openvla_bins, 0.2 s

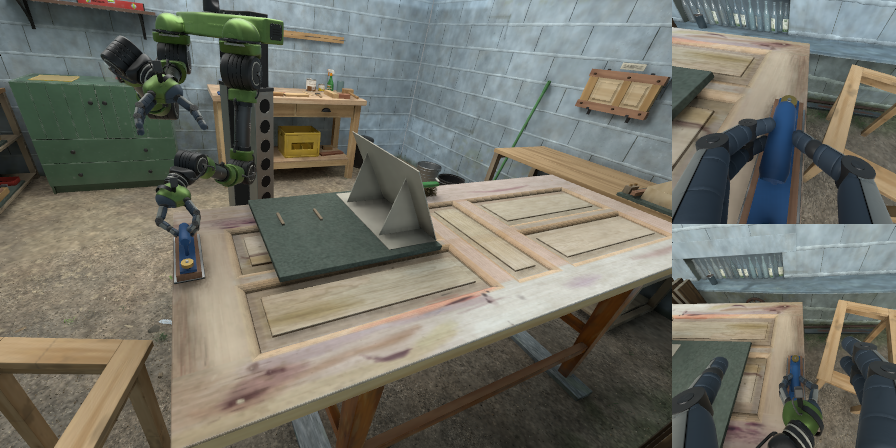R -403 -243 760, 36 88 -30, -85 19 -48, 124, tips 0 -71 146, 12 70 147, -12 70 146. L -421 20 848, 38 86 -33, -86 21 -46, 18, tips 0 16 142, 12 -17 145, -12 -21 146. Base. Camera 1373, 10 -86 -51

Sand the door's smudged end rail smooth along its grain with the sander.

128 128 128 128 128 128 251 128 128 128 128 128 128 128 128 128 114 110 154 128 128 128 5 128 128 128 128 128 128 128 128 128 128 128 128
